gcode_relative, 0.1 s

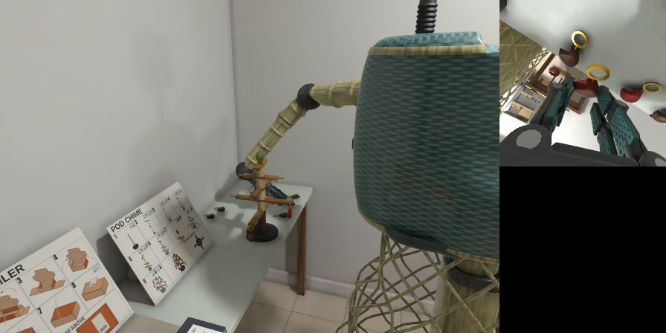R 604 -481 75, -82 -5 -57, 21 -95 -23, 38. Base. Camera 49 1016 803, 41 -85 -33, -91 -42 -4

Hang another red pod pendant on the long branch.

G91 G1 X10.8 Y4.1 Z2.7 A4.6 B-1.0 C4.9 S35.6
